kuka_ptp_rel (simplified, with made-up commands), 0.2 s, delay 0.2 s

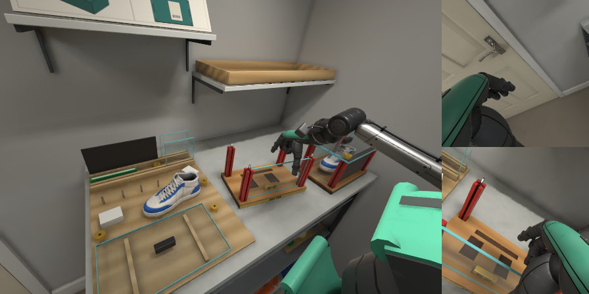R joints 113 128 -95 121 77 -60 15, 337 -555 165, 9 1 -100, 94 -33 8, 69, tips 15 -10 123, 15 103 124, 6 44 74, -10 40 66, -22 39 60. L joints 90 67 -38 116 79 -106 40, 444 286 371, 0 1 -100, -100 0 0, 96, tips 15 12 123, 21 -106 124, 4 -106 125, -13 -107 122, -28 -104 102. Torso joints 237. Base. Head -42 26. Camera 128 -61 491, 61 -60 -52, -66 -75 9

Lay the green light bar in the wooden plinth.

R: PTP_REL {A1 0.66, A2 -7.08, A3 1.05, A4 -0.60, A5 -0.55, A6 -2.44, A7 3.68}
R: GRIP(47.2)
R: SET_thumb({thumb_x 0.0, thumb_y -0.1, thumb_z 0.3})
R: SET_index({index_x 0.1, index_y -0.2, index_z 0.2})
L: PTP_REL {A1 0.15, A2 -0.08, A3 0.02, A4 -0.04, A5 0.02, A6 -0.14, A7 0.02}
